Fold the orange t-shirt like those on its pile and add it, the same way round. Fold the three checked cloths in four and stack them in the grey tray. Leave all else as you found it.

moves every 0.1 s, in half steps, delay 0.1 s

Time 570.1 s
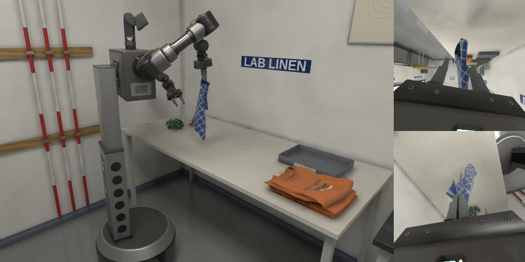C520 R513565693512598513413517454002e513482624 L470617741549556433586482548050e385551813

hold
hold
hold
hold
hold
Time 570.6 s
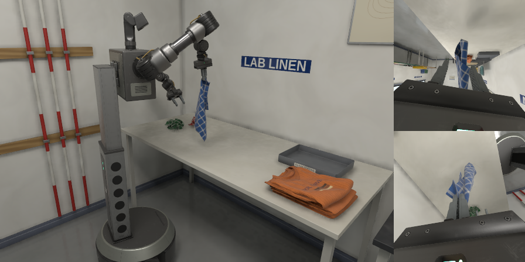C520 R513565693512598513413517454002e513482624 L470617741549556433586482548050e385551813

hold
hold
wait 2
R500500500499498497500
R500500500499492497500 L503500499498500499500
R498500499497484497500 L503500499496502499500
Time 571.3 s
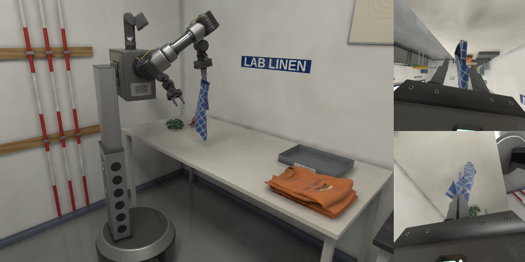C520 R513565693512598513413517453002e513482624 L470617741549556433586482548050e385551813

R498500499496474499500 L503500499496502499500
R500500500496466499500 L503498497496502499500
R500500500494462498500 L506498496494500500500
R501502498495460496500 L508500496494500500500
R501502498495460496500 L508500496494502500500
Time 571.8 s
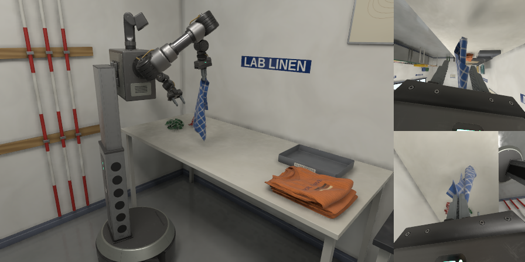C520 R513565693511599512425517435002e512482624 L471617740549554431586483548050e386552813

R500502500495458496500 L505500498494502498500
R500500500492458497500 L504500495492502497497
R500502500492458497500e492490505 L506500496492502499500
R500500500494460498500 L507500494494502500500
R498502499495460496500 L508498495494502500500
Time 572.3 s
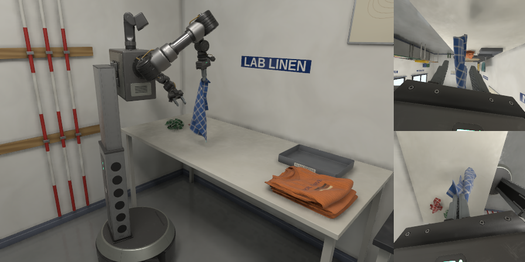C520 R513565693510599511452514414002e512481625 L473617739548549428587485548047e387554813

R499500497495458496500 L507500494494500498500
R499502497493458495500 L507500494494500498500
R500500500494458498500 L505500493494500498500
R499502502494460498500 L507500492494502500500
R500502500494458498500 L507500492492502499500e513502498
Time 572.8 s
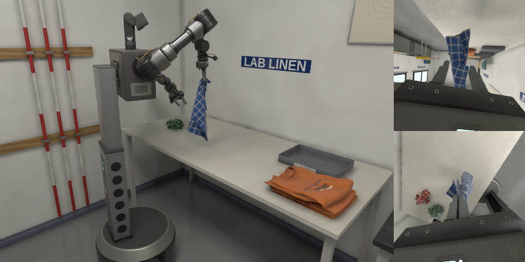C520 R513566692509599509487511401002e510480626 L474617738548545425587487548047e388556812

R500502500494458498500 L509500493e513502498
R501502498494458498500 L509500493494500498497
R500500500494460498500 L507498492494500500497
R500500500494460498500 L506500489492502499500
R500500500496458501500e492490505 L508498490492502499500
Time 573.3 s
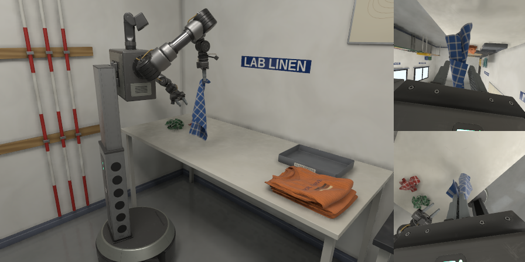C520 R513566692508599508520506402002e509479627 L476617736547541422587489547044e391558811

R498502499496458501500 L510500491
R498502499496458501500 L510500491494500498500
R498502499494458498500 L510500489494500498500
R501500498494458498500 L509500488492500497500
R500500500494460498500 L510500489494500500500
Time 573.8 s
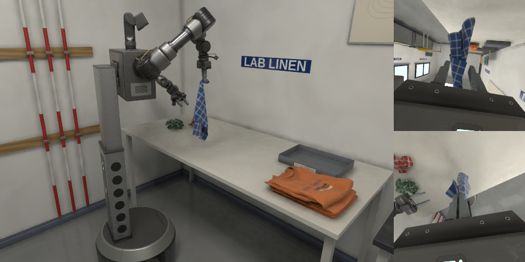C520 R513567693506600506549502413002e508478628 L478617734547536420588490547044e393560811

R500502500496460501500 L509500488494502500500
R500502500496458501500 L511498487494502500500
R501502498496458501500 L511498487494500498500
R501500498494460498500 L511500487494500498500
R500500500494460498500 L511500487492500499500
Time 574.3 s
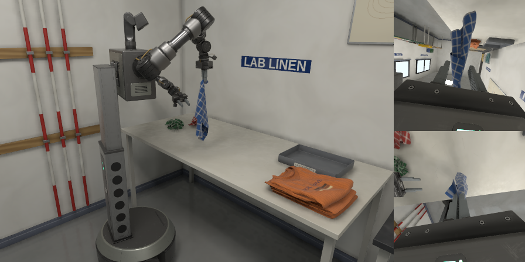C520 R513567693505600504575499434002e507477629 L481617731547532417588492547044e395562809

R500500500496458501500 L511500487492500499497
R500502500497458501500e490492505 L511500487494500500500
R500502500497458501500 L512500485494500498500
R500502500497458501500 L513500483494500500500
R498500499497458501500 L511500483494500500500
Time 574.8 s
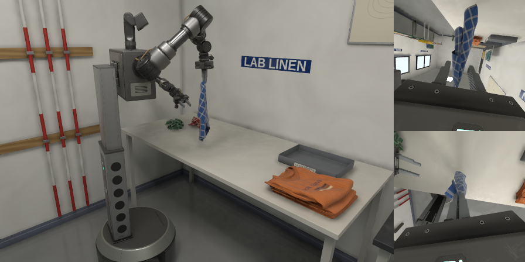C520 R513568693504600502594497466002e504475632 L484617728547526416588494547041e399566807

R500500500496458501500 L512498485494500500500
R500500500496460501500 L512500485492500499500
R500502500496460501500 L513500483492500499500
R499502497497460501500 L513502483494500500500
R499502497497458501500 L514498484494500498500
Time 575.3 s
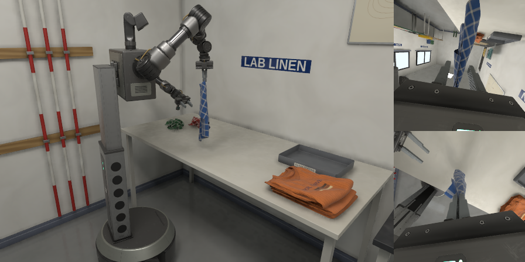C520 R513568693503600500600497499002e502474633 L486617724547521414588497547041e402570805

R500500500497458503500 L513498481494500500500
R500502500497458501500 L513500481494500500500
R500502500496458501500 L513502481494500500500
R500502500497462501500 L513500483494500500500
R500500500497468501500 L510498484494500500500
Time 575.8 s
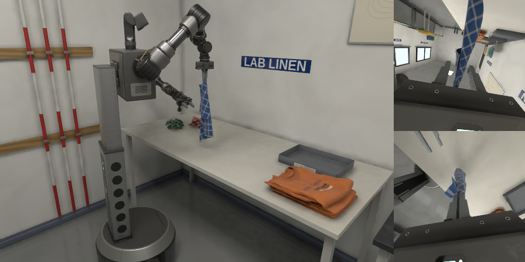C520 R513568692502600498594499533002e501473635 L490617720546516413588499547041e405574803

R500500500497476501500 L508498490496500499500
R501500498498484499500 L505500491e512500496
hold
hold
hold
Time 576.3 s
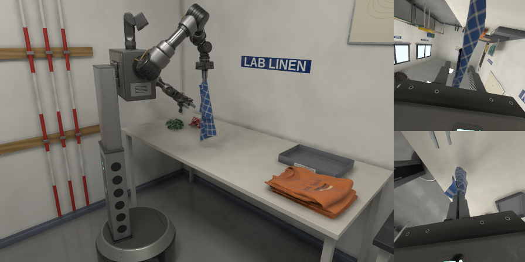C520 R513569692502600497588500547002e500473636 L491617718546514413588500547041e407574802

hold
hold
hold
hold
hold
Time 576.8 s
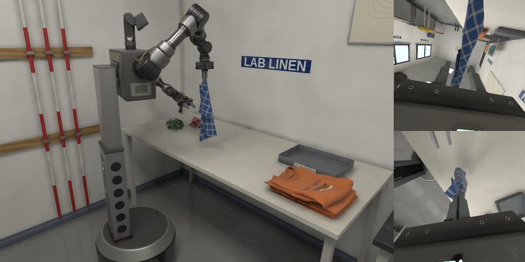C520 R513569692502600497588500547002e500473636 L491617718546514413588500547041e407574802

hold
hold
hold
hold
hold
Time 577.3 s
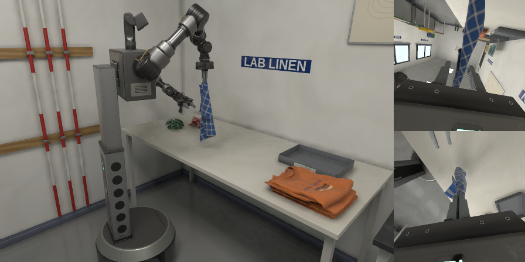C520 R513569692502600497588500547002e500473636 L491617718546514413588500547041e407574802

hold
hold
hold
hold
hold
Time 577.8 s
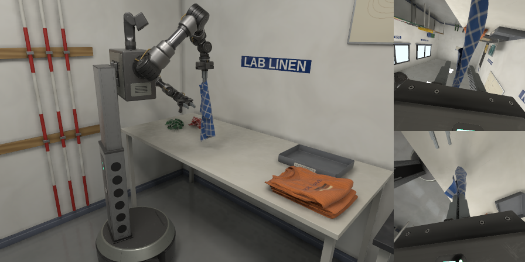C520 R513569692502600497588500547002e500473636 L491617718546514413588500547041e407574802

hold
R498500499499500502500 L501500496
L502500494500500500497
R500500500499500504500 L505500487
R500500500495498507500 L509500482
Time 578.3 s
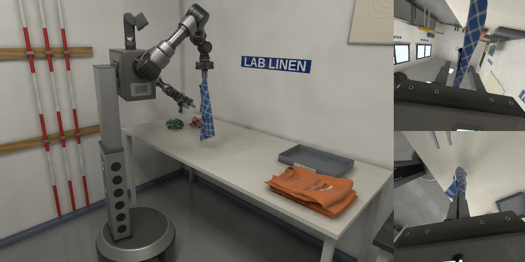C520 R513569692501600497588500547002e500473636 L491617717546514413588500547041e407574802

R500500500495498509500 L511500476
R500500500495500509500 L512500474
R500500500495500509500 L510502472
R499500497492500510500 L511502470500500500497
R500500500492500510500 L511502470
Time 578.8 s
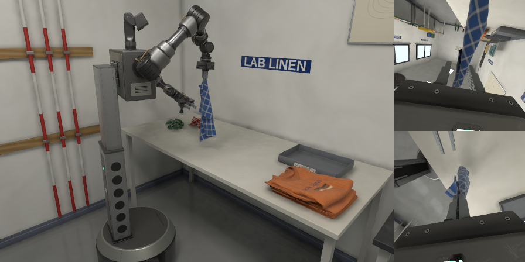C520 R513569693494600493588508547002e500475638 L494617711546514413588500547035e411576799

R500498500492500510500 L513500471
R500498500494500511500 L512500473
R500500500494500511500e509516512 L512500473
R500500500495500509500 L510500474
R498500499495500507500 L511500476500500500497
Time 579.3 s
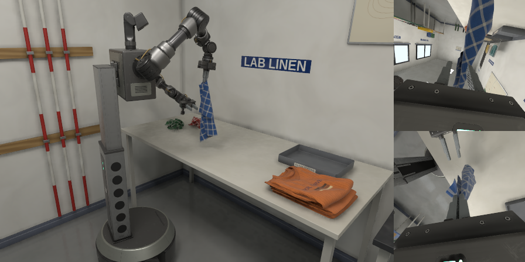C520 R513568693487598488587517546002e501477641 L496618705546514412588500547035e415578797

R500498500496500505500 L507500481
R498500499 L503500491
L499500496
hold
hold
